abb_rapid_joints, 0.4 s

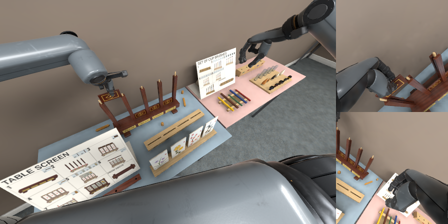R joints -13 87 35 114 97 -75 0, 490 -439 453, 0 0 -100, 94 35 0, 20, tips 17 29 124, 25 65 125, 6 65 125, -13 40 67. L joints 89 73 -82 112 -117 75 -104, 554 169 336, 0 8 -100, -97 -24 -2, 0, tips 17 -38 123, 24 -54 124, 6 -53 124, -14 -42 56. Torso joints 758. Base. Head -12 55. Camera 121 -15 722, 56 -12 -82, -21 -98 0
T_ROB_R: MoveAbsJ [-13.0,87.0,34.8,113.9,96.8,-74.6,-0.1], vmax, fine, tool0;
T_ROB_R: g_MoveTo 19.8;
T_ROB_R: Set_thumb [16.6,28.7,123.8];
T_ROB_R: Set_index [25.1,65.0,124.5];
T_ROB_R: Set_middle [5.6,65.0,124.5];
T_ROB_R: Set_ring [-13.1,40.3,66.9];
T_ROB_L: MoveAbsJ [88.5,73.4,-82.0,111.7,-116.7,74.8,-104.4], vmax, fine, tool0;
T_ROB_L: g_MoveTo 0.0;
T_ROB_L: Set_thumb [16.7,-38.1,122.6];
T_ROB_L: Set_index [24.1,-53.8,123.9];
T_ROB_L: Set_middle [5.6,-52.6,124.4];
T_ROB_L: Set_ring [-13.5,-42.3,56.5];
Set_torso [757.9];
Set_base [0.0,0.0,0.0];
Set_head [-11.9,55.0];

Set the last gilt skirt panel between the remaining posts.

T_ROB_R: MoveAbsJ [-13.1,87.0,34.9,113.9,96.8,-74.7,0.0], vmax, fine, tool0;
T_ROB_R: g_MoveTo 20.0;
T_ROB_R: Set_thumb [16.8,28.0,124.1];
T_ROB_R: Set_index [25.5,65.0,124.5];
T_ROB_R: Set_middle [5.6,65.8,124.6];
T_ROB_R: Set_ring [-13.2,40.3,66.6];
T_ROB_L: MoveAbsJ [87.6,72.9,-82.2,111.8,-117.9,73.9,-103.1], vmax, fine, tool0;
T_ROB_L: Set_thumb [21.6,-68.2,106.9];
T_ROB_L: Set_index [23.1,-38.4,116.8];
T_ROB_L: Set_middle [5.6,-36.1,114.4];
T_ROB_L: Set_ring [-13.3,-41.5,56.9];
